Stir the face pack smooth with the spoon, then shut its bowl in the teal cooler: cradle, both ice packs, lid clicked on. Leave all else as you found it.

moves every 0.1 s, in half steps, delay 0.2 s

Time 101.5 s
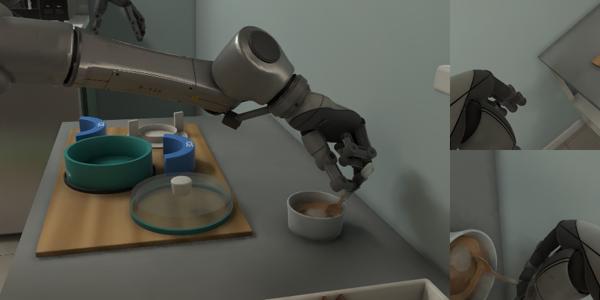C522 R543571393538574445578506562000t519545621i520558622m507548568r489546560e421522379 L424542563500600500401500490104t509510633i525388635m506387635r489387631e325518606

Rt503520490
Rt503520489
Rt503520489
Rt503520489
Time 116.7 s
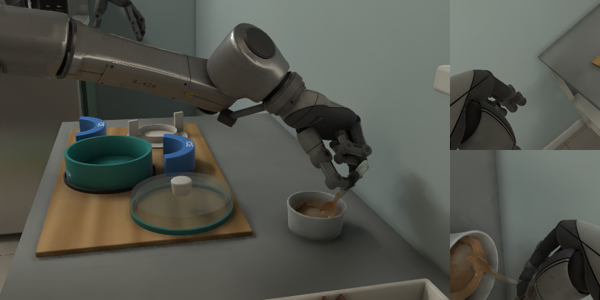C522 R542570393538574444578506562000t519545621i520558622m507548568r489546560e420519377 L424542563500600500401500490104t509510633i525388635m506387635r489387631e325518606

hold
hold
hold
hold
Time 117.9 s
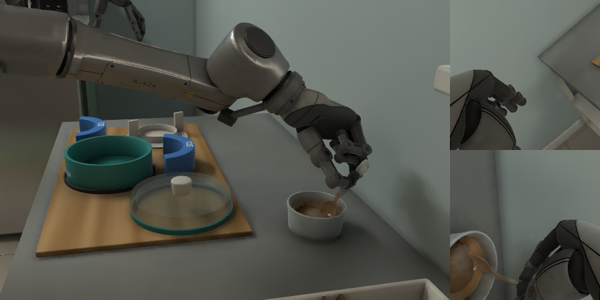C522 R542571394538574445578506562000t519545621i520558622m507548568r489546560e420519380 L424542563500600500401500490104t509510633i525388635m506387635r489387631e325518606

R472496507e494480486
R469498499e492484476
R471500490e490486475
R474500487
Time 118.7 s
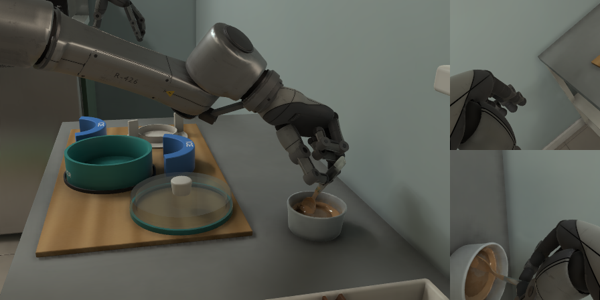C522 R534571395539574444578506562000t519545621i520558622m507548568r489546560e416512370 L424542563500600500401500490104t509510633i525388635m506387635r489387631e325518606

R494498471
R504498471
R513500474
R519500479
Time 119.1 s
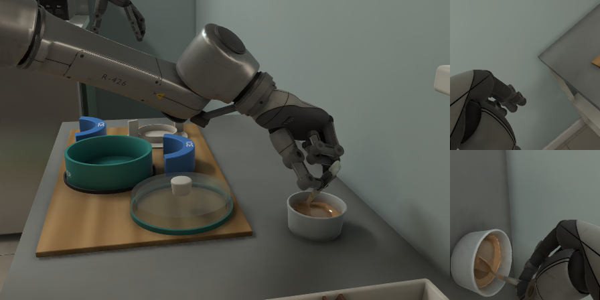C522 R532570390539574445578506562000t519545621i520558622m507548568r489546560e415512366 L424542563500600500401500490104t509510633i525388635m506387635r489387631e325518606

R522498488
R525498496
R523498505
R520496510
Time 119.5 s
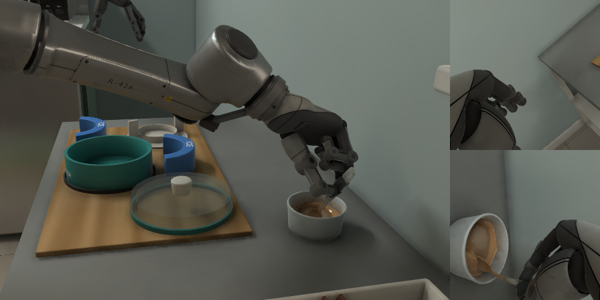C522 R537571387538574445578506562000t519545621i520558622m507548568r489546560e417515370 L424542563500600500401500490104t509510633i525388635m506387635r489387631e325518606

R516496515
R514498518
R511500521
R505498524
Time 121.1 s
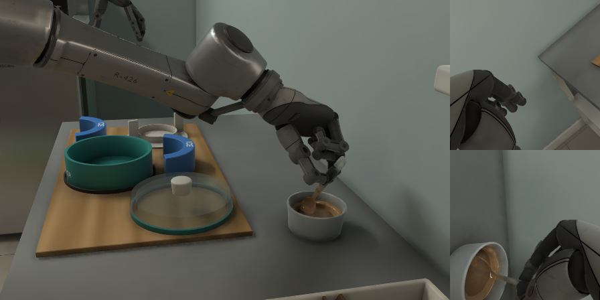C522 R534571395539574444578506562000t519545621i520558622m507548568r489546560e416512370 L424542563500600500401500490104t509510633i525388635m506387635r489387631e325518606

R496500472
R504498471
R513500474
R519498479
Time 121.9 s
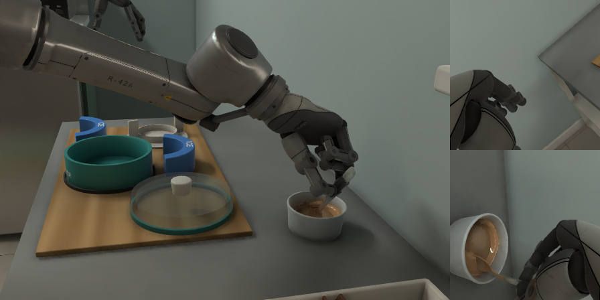C522 R537571387538574445578506562000t519545621i520558622m507548568r489546560e417514370 L424542563500600500401500490104t509510633i525388635m506387635r489387631e325518606

R518496516
R514498518
R509498519
R505498524
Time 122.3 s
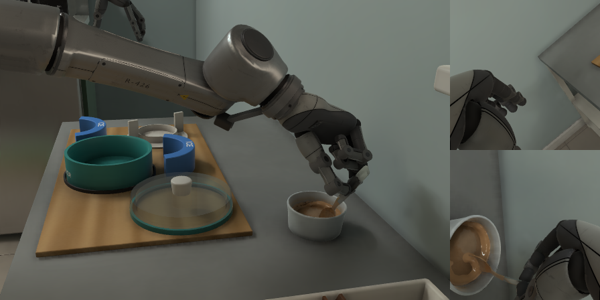C522 R541570389538574445578506562000t519545621i520558622m507548568r489546560e419517377 L424542563500600500401500490104t509510633i525388635m506387635r489387631e325518606

R500498524
R493498526
R486498522
R477498517e494480497
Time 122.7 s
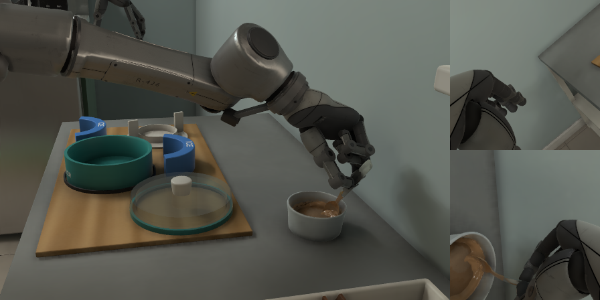C522 R543571394538574445578506562000t519545621i520558622m507548568r489546560e420518381 L424542563500600500401500490104t509510633i525388635m506387635r489387631e325518606

R472498507
R469496499
R470500492
R474498487
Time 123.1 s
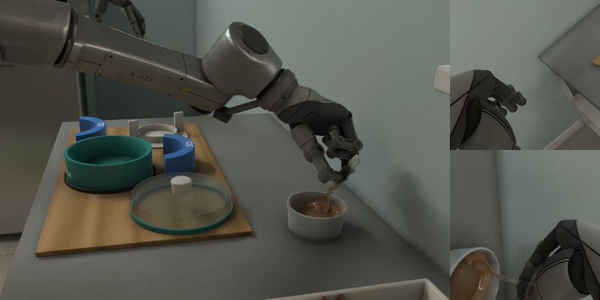C522 R538570398539574444578506562000t519545621i520558622m507548568r489546560e418513377 L424542563500600500401500490104t509510633i525388635m506387635r489387631e325518606

R477500484
R478500483
R480500477
R486498474
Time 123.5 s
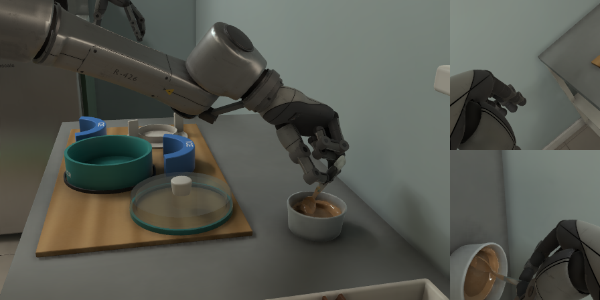C522 R534571395539574444578506562000t519545621i520558622m507548568r489546560e416510371 L424542563500600500401500490104t509510633i525388635m506387635r489387631e325518606

R496498469
R504498471
R513498474
R517498481
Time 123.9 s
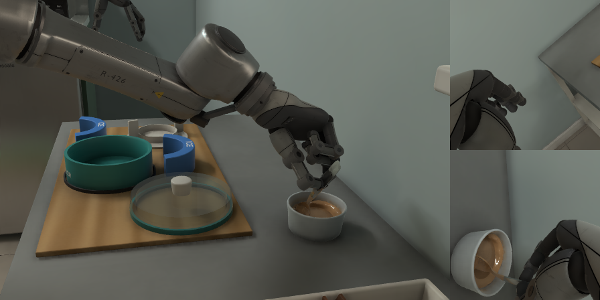C522 R532570390539574444578506562000t519545621i520558622m507548568r489546560e415510367 L424542563500600500401500490104t509510633i525388635m506387635r489387631e325518606

R524498489
R525498496
R524498503
R520498510e518520543
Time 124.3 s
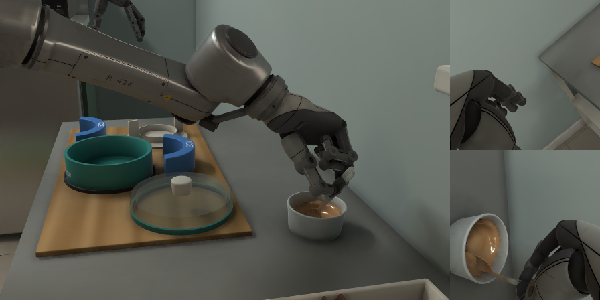C522 R537571387538574445578506562000t519545621i520558622m507548568r489546560e417513371 L424542563500600500401500490104t509510633i525388635m506387635r489387631e325518606

R516498515
R512496519
R505498521
R500498518
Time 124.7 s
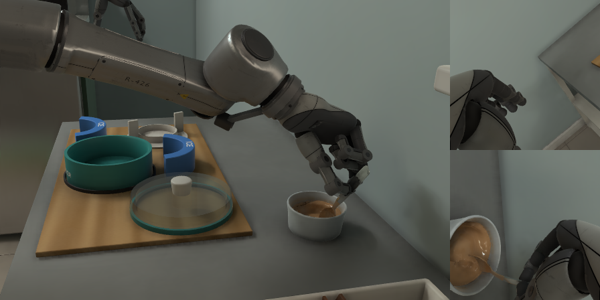C522 R541570389538574445578506562000t519545621i520558622m507548568r489546560e419516378 L424542563500600500401500490104t509510633i525388635m506387635r489387631e325518606

R498498511
hold
hold
hold
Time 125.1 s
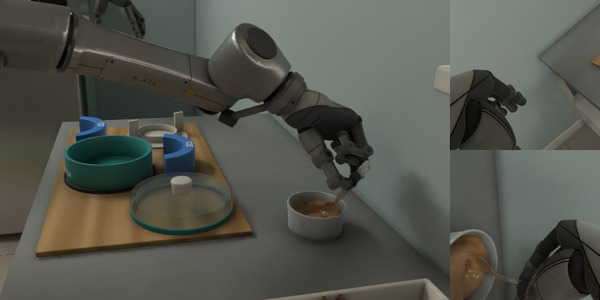C522 R542570393538574445578506562000t519545621i520558622m507548568r489546560e420517380 L424542563500600500401500490104t509510633i525388635m506387635r489387631e325518606

hold
R496498499
hold
hold
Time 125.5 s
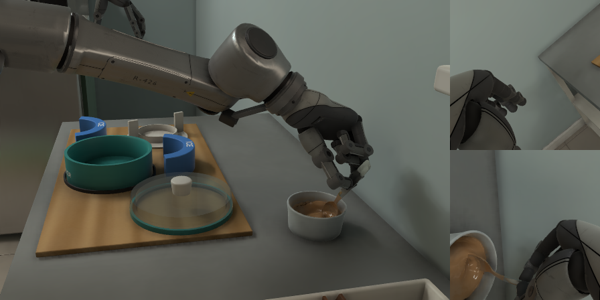C522 R542571393538574445578506562000t519545621i520558622m507548568r489546560e420517380 L424542563500600500401500490104t509510633i525388635m506387635r489387631e325518606

hold
hold
hold
hold
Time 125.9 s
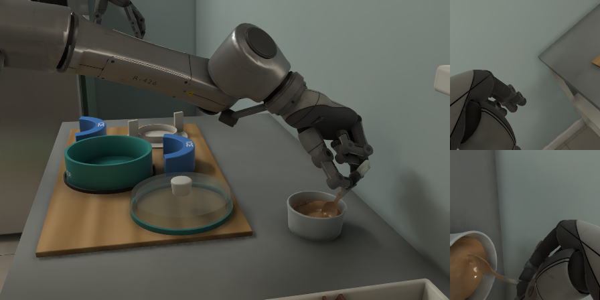C522 R542571393538574445578506562000t519545621i520558622m507548568r489546560e420517380 L424542563500600500401500490104t509510633i525388635m506387635r489387631e325518606

hold
hold
hold
hold
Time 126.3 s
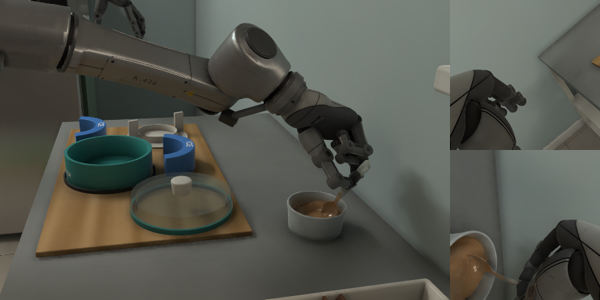C522 R542571393538574445578506562000t519545621i520558622m507548568r489546560e420517380 L424542563500600500401500490104t509510633i525388635m506387635r489387631e325518606

hold
hold
hold
hold
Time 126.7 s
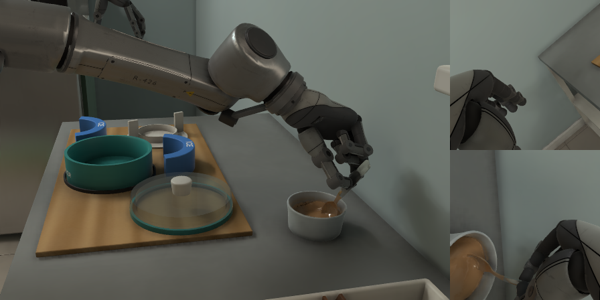C522 R542571393538574445578506562000t519545621i520558622m507548568r489546560e420517380 L424542563500600500401500490104t509510633i525388635m506387635r489387631e325518606

hold
hold
hold
R496498507
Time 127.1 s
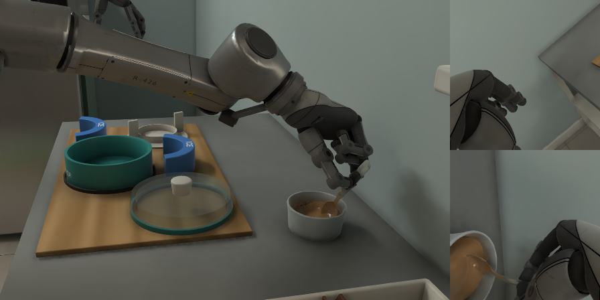C522 R542571393538574445578506562000t519545621i520558622m507548568r489546560e420517380 L424542563500600500401500490104t509510633i525388635m506387635r489387631e325518606

R497498516
R488498519
R480498517
R471498509
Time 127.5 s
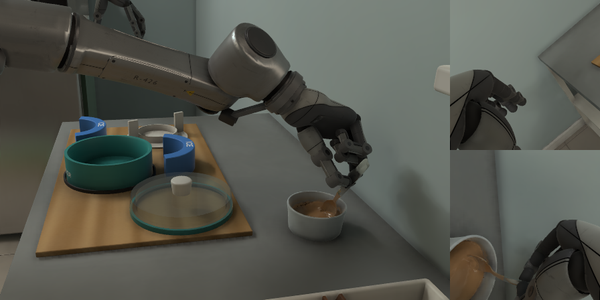C522 R542571395538574445578506562000t519545621i520558622m507548568r489546560e420516381 L424542563500600500401500490104t509510633i525388635m506387635r489387631e325518606

R469500502e489478482
R471500493
R473500489
R476500481
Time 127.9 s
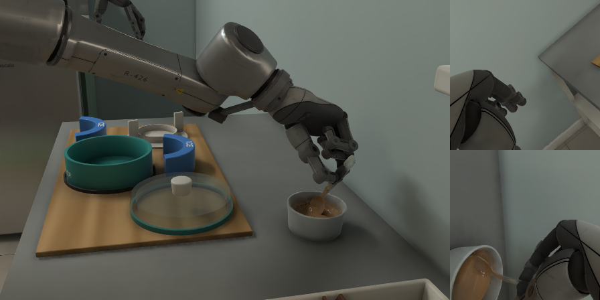C522 R537570397539574444578505562000t519545621i520558622m507548568r489546560e417511376 L424542563500600500401500490104t509510633i525388635m506387635r489387631e325518606

R481498480
R483498477
R487498475
R494498471
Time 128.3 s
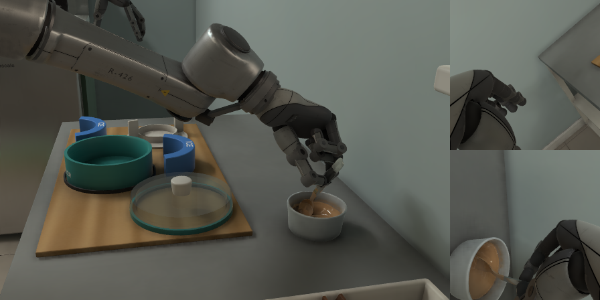C522 R533571394539574445578505562000t519545621i520558622m507548568r489546560e415509370 L424542563500600500401500490104t509510633i525388635m506387635r489387631e325518606

R501500472
R510500474
R519498479
R524496489
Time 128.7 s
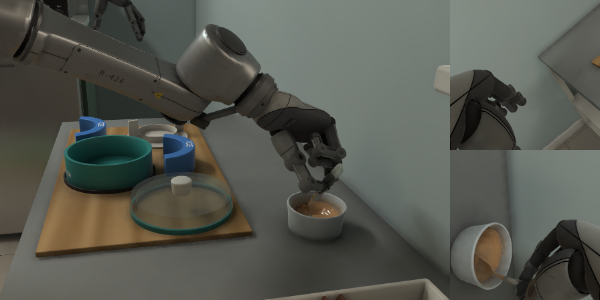C522 R532571388538574445578506562000t519545621i520558622m507548568r489546560e414510367 L424542563500600500401500490104t509510633i525388635m506387635r489387631e325518606

R524498497
R523498505
R522498509
R518498513
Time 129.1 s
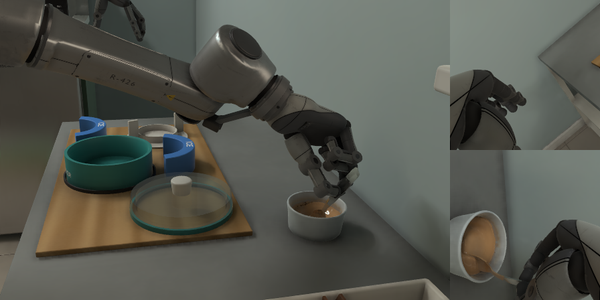C522 R538571386538574445578506562000t519545621i520558622m507548568r489546560e417513372 L424542563500600500401500490104t509510633i525388635m506387635r489387631e325518606

R514498518
R507498519e512512535
R498496523
R485490519
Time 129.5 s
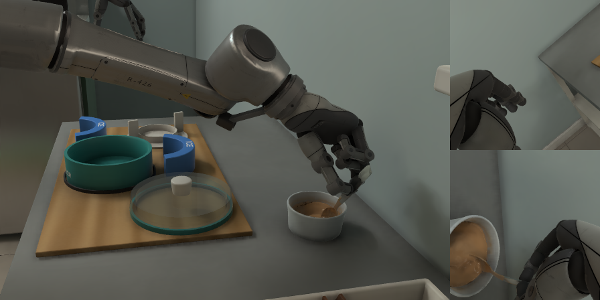C522 R542571390538574445578506562000t519545621i520558622m507548568r489546560e419516379 L424542563500600500401500490104t509510633i525388635m506387635r489387631e325518606

R475488513
R475482501
R477480493
R485478489
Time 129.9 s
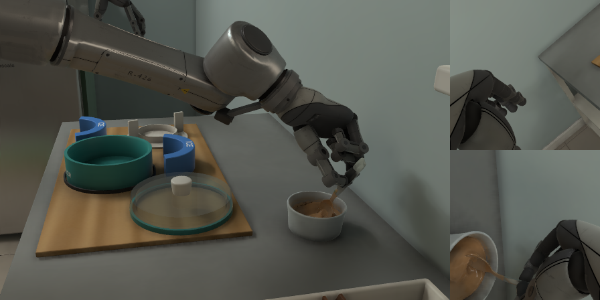C522 R539569394539574444578506562000t519545621i520558622m507548568r489546560e418512377 L424542563500600500401500490104t509510633i525388635m506387635r489387631e325518606

R494476489
R497472494
R496468496
R489462501504506501500
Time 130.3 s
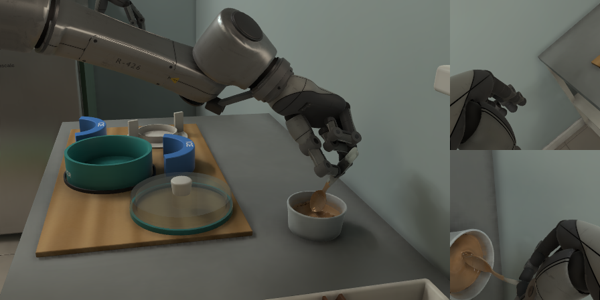C522 R537564392539574445578506562000t519545621i520558622m507548568r489546560e416509375 L424542563500600500401500490104t509510633i525388635m506387635r489387631e325518606

R482462505508512500500e493476507
R469476510514520499500
R461496513518526500500
R455510514521530503500
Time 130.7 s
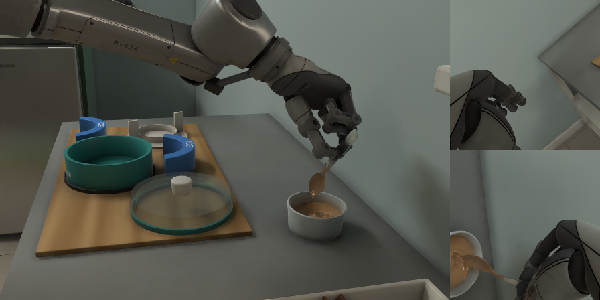C522 R535558393535576445582503558000t519545621i520558622m507548568r489546560e414503374 L424542563500600500401500490104t509510633i525388635m506387635r489387631e325518606

R454514515523532502500
R453514517523532502500
R453516517523532502500
R454516515523532502500e493488496
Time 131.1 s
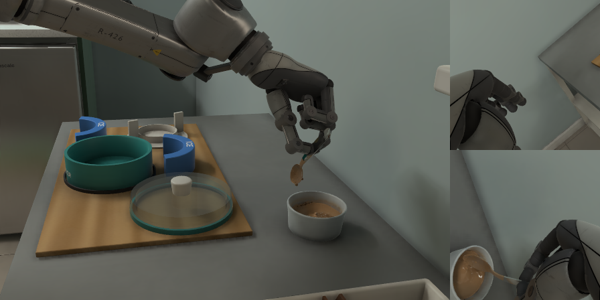C522 R525560396523584452592496538000t519545621i520558622m507548568r489546560e412500371 L424542563500600500401500490104t509510633i525388635m506387635r489387631e325518606

R455514514523532502500
R457514515523532502500
R463516517523532502500
R471516520523532502500
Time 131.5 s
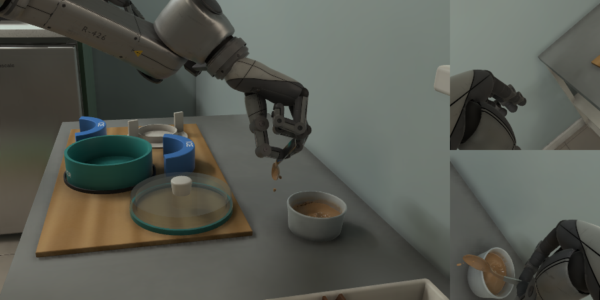C522 R516564400513592462599492515000t519545621i520558622m507548568r489546560e410497369 L424542563500600500401500490104t509510633i525388635m506387635r489387631e325518606

R480514519523532502500
R486514522523532502500
R487516520523532502500
R487516523523532502500e511508521
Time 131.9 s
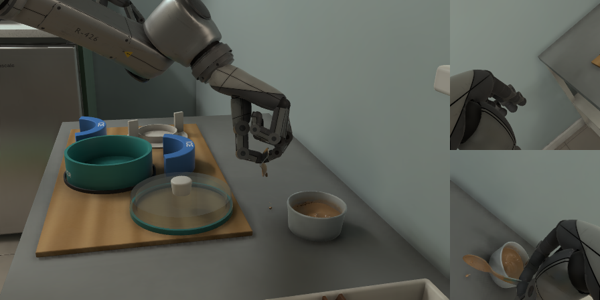C522 R510567405505597476599493490000t519545621i520558622m507548568r489546560e410498369 L424542563500600500401500490104t509510633i525388635m506387635r489387631e325518606

R488516522521532500500e508506521
R488514522521532500500e508508518
R488516522523530502500
R490516520523530502500
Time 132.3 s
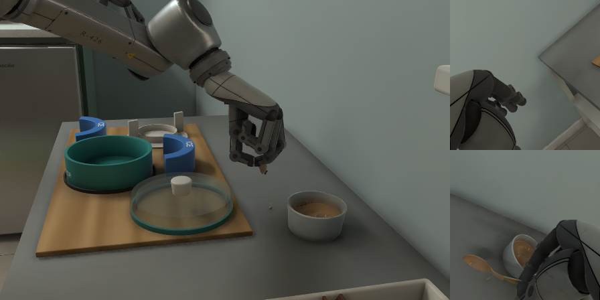C522 R508571411500600492594497466000t519545621i520558622m507548568r489546560e412499372 L424542563500600500401500490104t509510633i525388635m506387635r489387631e325518606

R494516522521532500500
R503516524521532500500
R511516526523532502500
R517516529524532500500
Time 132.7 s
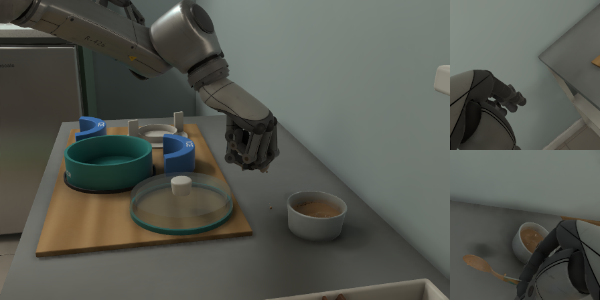C522 R506575417499600508584505446000t519545621i520558622m507548568r489546560e414501375 L424542563500600500401500490104t509510633i525388635m506387635r489387631e325518606

R520516529523532499500
R520516529523532499500e519528539
R520516529521530500500e518530540
R520518529521530500500e516532539
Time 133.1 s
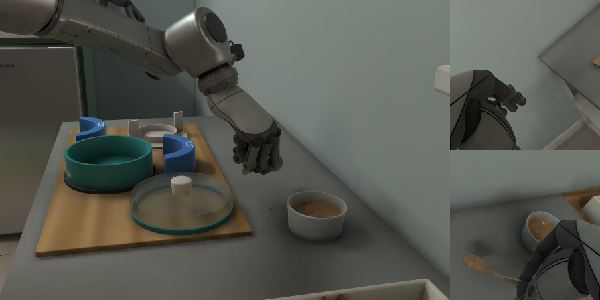C522 R510579424503597525569516429000t519545621i520558622m507548568r489546560e417507381 L424542563500600500401500490104t509510633i525388635m506387635r489387631e325518606

R520518529523532499500e515532537
R518518527523530499500
R518518525520528499500
R512520519514520499500
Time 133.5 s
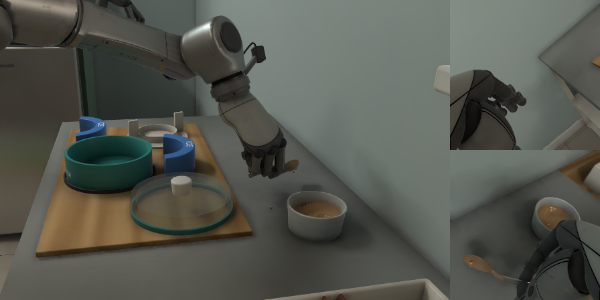C522 R515583431510592539551529419000t519545621i520558622m507548568r489546560e420513388 L424542563500600500401500490104t509510633i525388635m506387635r489387631e325518606

R506522511508512500500
R503516503506506500500
R500510500
R497506497
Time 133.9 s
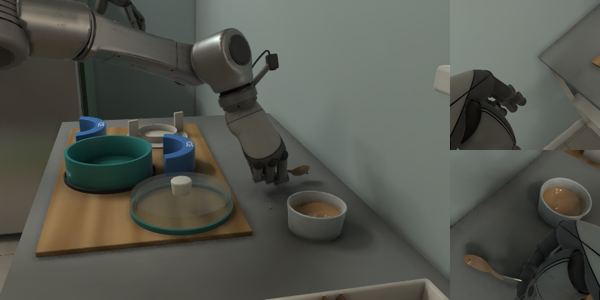C522 R518587435515588546540537416000t519545621i520558622m507548568r489546560e421517391 L424542563500600500401500490104t509510633i525388635m506387635r489387631e325518606

hold
hold
hold
hold
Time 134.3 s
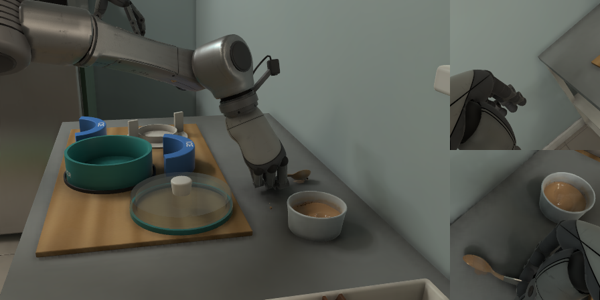C522 R518589435515587546540537416000t519545621i520558622m507548568r489546560e422518391 L424542563500600500401500490104t509510633i525388635m506387635r489387631e325518606

hold
hold
Rt502510496i501489494
Rt500501500i500499500
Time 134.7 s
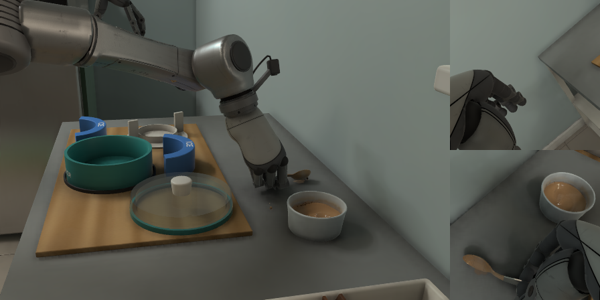C522 R518589435515587546540537416000t519545621i520558622m507548568r489546560e422518391 L424542563500600500401500490104t509510633i525388635m506387635r489387631e325518606

Rt500499500i501500500
Ri501501500
Rt500500499i500501499
Rt500499499i500501499
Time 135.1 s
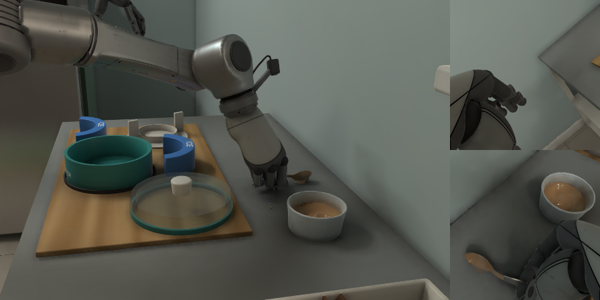C522 R518589435515587546540537416000t518543622i520559623m507548568r489546560e422518391 L424542563500600500401500490104t509510633i525388635m506387635r489387631e325518606

Rt499495500i499505500m500500501r500500501
Rt498488500i498511501m500499506r500498505
Rt498487500i498513501r500497507
Rt498490501m500500506r500497507
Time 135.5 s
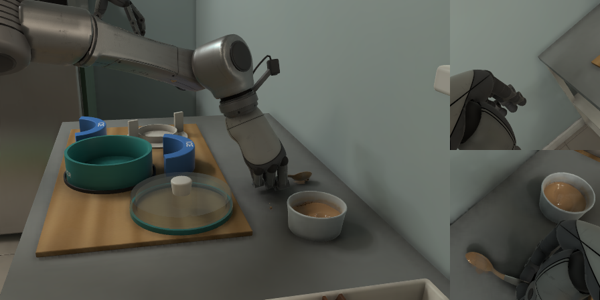C522 R518589435515587546540537416000t518540621i520563622m507548568r489546561e422518391 L424542563500600500401500490104t509510633i525388635m506387635r489387631e325518606

Rm500500506r500499506
Rm500500506
R499492499t500499500
R499480499r500500501
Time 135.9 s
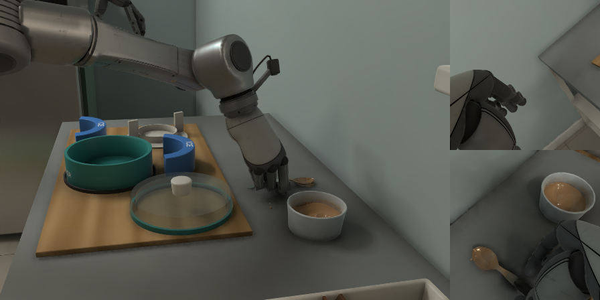C522 R518589435515587546540537416015t516529622i518574623m507547577r489543569e422518391 L424542563500600500401500490104t509510633i525388635m506387635r489387631e325518606

R493464502
R488448508497500500500
R474446520493498502500
R457456539489494503500e488460525
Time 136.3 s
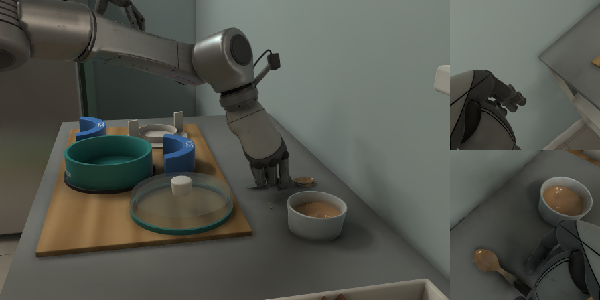C522 R518584436515587546540537416016t516528622i518574623m507547580r489543571e421514391 L424542563500600500401500490104t509510633i525388635m506387635r489387631e325518606

R441470557486492504500
R430480569483492504500
R423488573480490504500
R422490575482490505500
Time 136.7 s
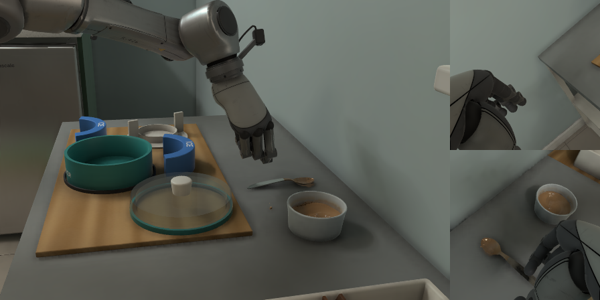C522 R508576445512591539543531415016t516528622i518574623m507547580r489543571e418505396 L424542563500600500401500490104t509510633i525388635m506387635r489387631e325518606

R422490575482490505500e487474559
R420490576482490505500e485474567
R420490576482490505500
R420490576479490505500
